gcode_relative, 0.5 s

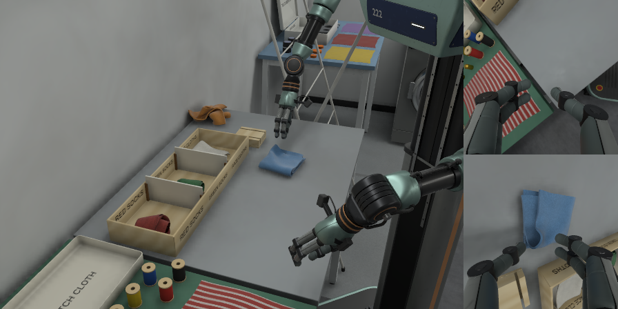R 178 -415 86, 32 33 -89, 62 63 46, 43, tips 0 -31 146, 12 29 146, -12 29 147. L 426 169 107, 33 -41 -85, -94 -8 -33, 30, tips 0 24 146, 12 -23 147, -12 -23 147. Base. Camera 854 811 800, -32 -81 -50, -93 37 -1

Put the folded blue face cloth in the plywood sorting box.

T1 G91 G1 X1.9 Y5.0 Z1.4 A-1.0 B1.1 C-0.6 S44.0
